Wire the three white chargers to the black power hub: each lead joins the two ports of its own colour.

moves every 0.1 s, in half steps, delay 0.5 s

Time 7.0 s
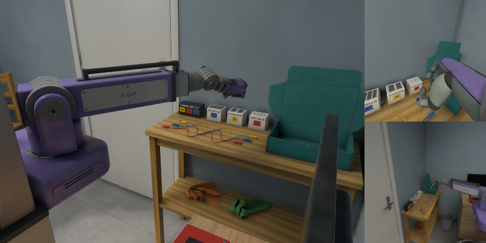C522 R553579524512576564593468520012t517526604i517569606m506537587r491531579l482532571e501552471

R448546558487460504500
R446544557484462504500
R443546557484462504500
R442546555484462504500
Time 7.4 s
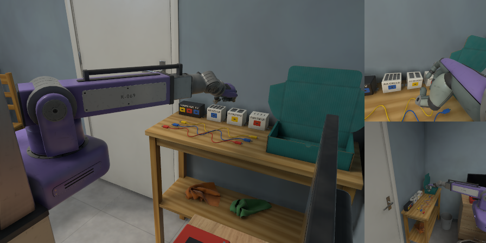C522 R543589536494583556584474547012t517526604i517569606m506537587r491531579l482532571e503556478

R442546555487462504500
R441546554487462504500
R439546552486464503500
R442542549486466503500
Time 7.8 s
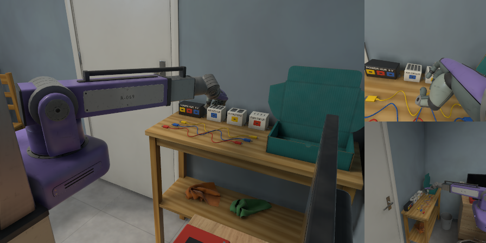C522 R531600548478588543569482570012t517526604i517569606m506537587r491531579l482532571e505560489

R448536544489470503500
R456530533492474503500
R466522523493480501500
R483510511496490501500
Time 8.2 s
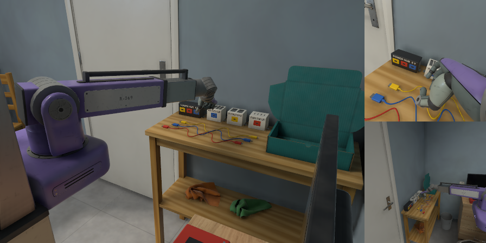C522 R518610559467591526547492588012t517526604i517569606m506537587r491531579l482532571e506565503

hold
R499498499
hold
hold
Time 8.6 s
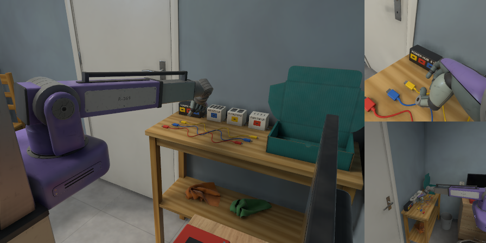C522 R508617566462591513530499595012t517526604i517569606m506537587r491531579l482532571e505569514

hold
hold
R501496496
hold
R500496497
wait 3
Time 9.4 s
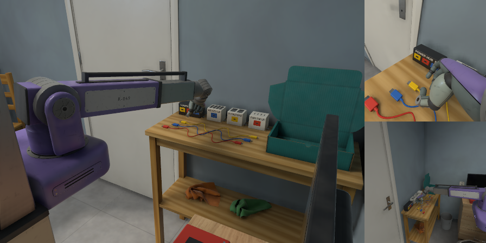C522 R507618566461591512529500596012t517526604i517569606m506537587r491531579l482532571e505570515

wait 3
R489510506500504500500
R479522513500508500500
R475528514500510500500
R477526511500510500500
R483526508500508500500
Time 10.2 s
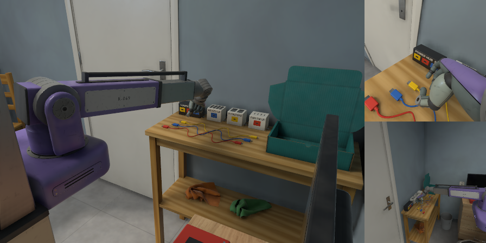C522 R507617566461591512529500596012t517526604i517569606m506537587r491531579l482532571e505569515

R489526506500508500500
R493526501500508500500
R496524499501506499500
R499512499501504499500
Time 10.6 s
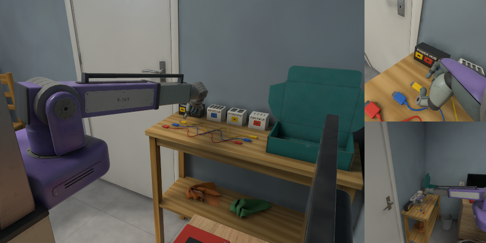C522 R503623569462591514535500594012t517526604i517569606m506537587r491531579l482532571e499574516

hold
hold
hold
hold
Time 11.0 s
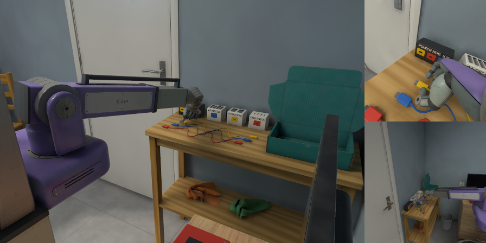C522 R501628570463591516540500592012t517526604i517569606m506537587r491531579l482532571e496579517

hold
R501504496
R501510493500498500500
R501512493
R500510497
R500506500
hold
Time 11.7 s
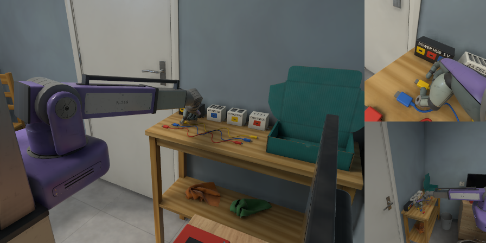C522 R501629570463591517541500591012t517526604i517569606m506537587r491531579l482532571e496579516

hold
Rt500502500i500499500
Rt500505500i500496500
hold
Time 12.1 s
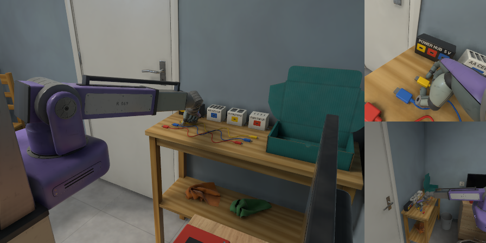C522 R502631570463591516540500592012t517526604i518569605m506537587r491531579l482532571e496581516

R500500497t500504500i500496500
Ri501496500
Ri501496500
Rt500502500i501496500
Rt500500499i500499499r500500499
Rt500503498i500496498m500499497r500499497l501499498
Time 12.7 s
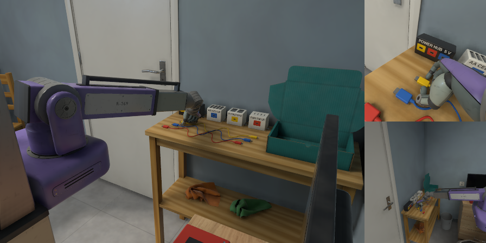C522 R502632570463591516540500592006t518530604i518565605m506537587r491531579l482532571e496581516

Rt500507496i501492495m500498496r500499496l501499496
Rt500505498i501495497m500498496r500499496l502499496
Rt500501499i500498499m500498496r500499496l502499496
Rt500501499m500498496r500499496l502500496
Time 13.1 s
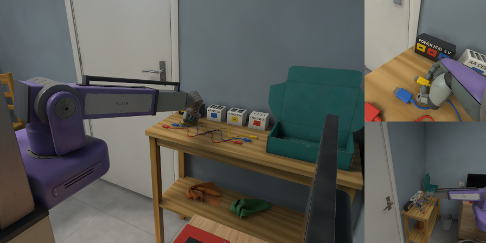C522 R502632569463591516540500592003t518532604i519562605m506537587r491531579l482532571e496581516

Rm500499496r500499496l501499496
Rm500499496r500499496l501499496
Rm500499496r500499496l500500497
Rm500499496r500499496
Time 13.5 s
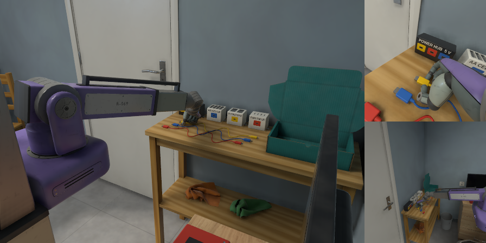C522 R502632569463591516540500592000t518533603i519561604m506535583r491530575l483531567e496581516

Rm500499496r500499496l500501498
hold
Rm500500497r500500497
hold
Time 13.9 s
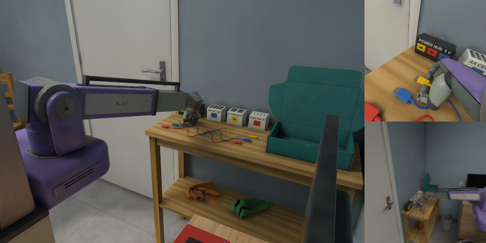C522 R502632569463591516540500592000t518532603i518562604m507533577r492528570l484530560e496582516

hold
R497490500
R496480501499502501500
R492476503500508500500t500503499i501495498m500500499r500501498
R486478506500516500500
R480482508500520500500
R477486511500524500500
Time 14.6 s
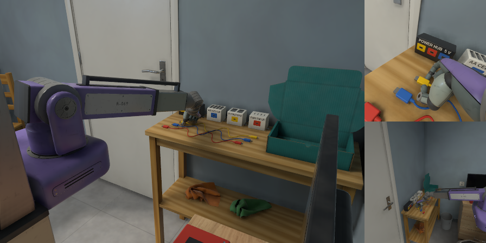C522 R502631570463591516540500592000t518532603i518562604m507532572r492528567l483531558e496581516

R472490514500526500500
R467494518500530500500t500503498r500500497
R463496520500532500500t500504498i501495498l501500500
R460496523500536500500t500505497i501494497
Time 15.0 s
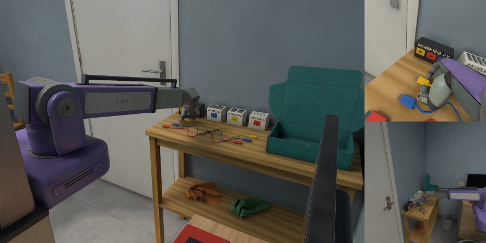C522 R499627571464591519549501587000t518533604i519562604m507532571r492529566l483531558e491577516

R460496523500536500500t500506497i501493497m500500499
R462496521501534499500i501492496
R465498518501532499500t501507496i502491495l501500500
R469502517500530500500t501508496i502490495
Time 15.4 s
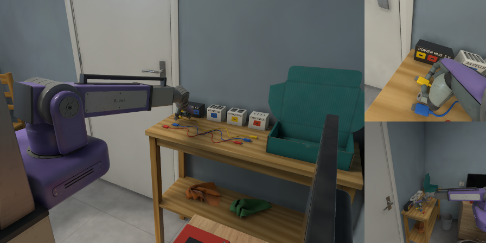C522 R493626575469591526566501575000t518533604i519562604m507532571r492529565l483531558e479576519

R475506514500526500500
R480510511500522500500t500507496i501492496m500500499
R484516507500516500500t500506497i501493497l499500500
R490520504500512500500t500503498i500496499
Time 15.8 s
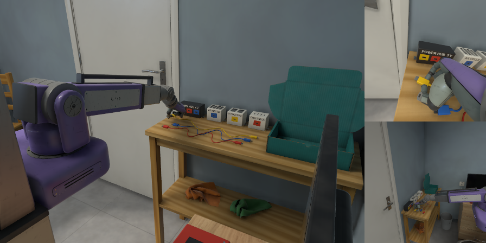C522 R484626581478591534584500555000t518533604i519561604m507532570r492529565l484531557e464576523

R496518501i501496498l500500501
R499514499500502500500m500500501
Ri501495497
hold
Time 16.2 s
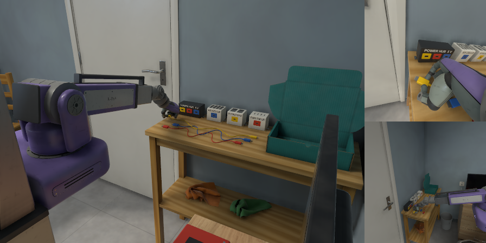C522 R481628583482592536590500543000t518533604i518561604m507532570r492529564l483531557e456578527

hold
Rt500501499i500497499
Rt500501500i501500500r500500499l499500500
Rt500499500i500501500r500500499l499500500
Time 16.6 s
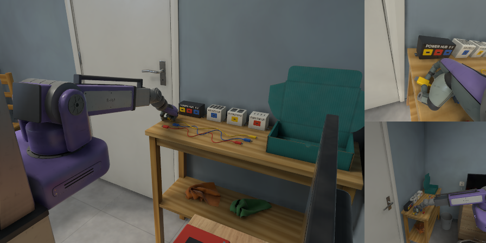C522 R480631584483592537591500540000t518533604i519562605m507532570r492529564l483531557e455581528

Rr500500501l501500500
Rt500498500i500501500r500500501l501500500
Rt500498500i500501500
Rt500494501i500505500m500500501l500500501
